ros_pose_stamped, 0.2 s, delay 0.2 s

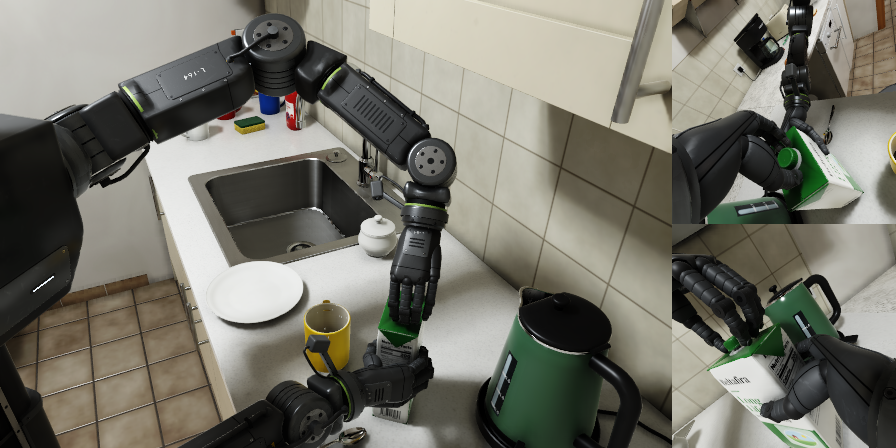R 523 274 129, -7 97 -25, 100 8 0, 54, tips 13 5 104, 17 72 105, 4 72 105, -11 72 102, -23 71 91. L 521 288 206, 0 1 -100, -5 100 1, 34, tips 13 -16 104, 18 -63 106, 3 -63 105, -10 -63 102, -23 -65 92. Camera 640 -293 706, -30 79 -53, 94 35 -1
right_pose: {position: {x: 0.5234, y: 0.2738, z: 0.1294}, orientation: {x: -0.536, y: -0.579, z: -0.418, w: 0.450}}
right_gripper: {position: 0.0542}
right_thumb: {thumb_x: 0.0131, thumb_y: 0.0053, thumb_z: 0.1044}
right_index: {index_x: 0.0173, index_y: 0.0719, index_z: 0.1053}
right_middle: {middle_x: 0.0039, middle_y: 0.0722, middle_z: 0.1049}
right_ring: {ring_x: -0.0109, ring_y: 0.0721, ring_z: 0.1023}
right_little: {little_x: -0.0226, little_y: 0.0706, little_z: 0.0912}
left_pose: {position: {x: 0.5207, y: 0.2879, z: 0.2057}, orientation: {x: -0.027, y: 1.000, z: 0.007, w: 0.000}}
left_gripper: {position: 0.0344}
left_thumb: {thumb_x: 0.0128, thumb_y: -0.0157, thumb_z: 0.1045}
left_index: {index_x: 0.0181, index_y: -0.0627, index_z: 0.1059}
left_middle: {middle_x: 0.0032, middle_y: -0.0628, middle_z: 0.1054}
left_ring: {ring_x: -0.0102, ring_y: -0.0631, ring_z: 0.1024}
left_little: {little_x: -0.0229, little_y: -0.0648, little_z: 0.0918}

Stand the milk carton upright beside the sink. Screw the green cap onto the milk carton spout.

right_pose: {position: {x: 0.5240, y: 0.2730, z: 0.1290}, orientation: {x: -0.537, y: -0.579, z: -0.417, w: 0.450}}
right_gripper: {position: 0.0393}
right_thumb: {thumb_x: 0.0108, thumb_y: 0.0247, thumb_z: 0.1026}
right_index: {index_x: 0.0177, index_y: 0.0627, index_z: 0.1045}
right_middle: {middle_x: 0.0034, middle_y: 0.0679, middle_z: 0.1043}
right_ring: {ring_x: -0.0110, ring_y: 0.0701, ring_z: 0.1023}
right_little: {little_x: -0.0232, little_y: 0.0700, little_z: 0.0915}
left_pose: {position: {x: 0.5218, y: 0.2828, z: 0.2058}, orientation: {x: -0.455, y: 0.890, z: 0.001, w: 0.002}}
left_gripper: {position: 0.0347}
left_thumb: {thumb_x: 0.0130, thumb_y: -0.0154, thumb_z: 0.1045}
left_index: {index_x: 0.0181, index_y: -0.0634, index_z: 0.1059}
left_middle: {middle_x: 0.0032, middle_y: -0.0628, middle_z: 0.1053}
left_ring: {ring_x: -0.0102, ring_y: -0.0632, ring_z: 0.1023}
left_little: {little_x: -0.0230, little_y: -0.0644, little_z: 0.0917}
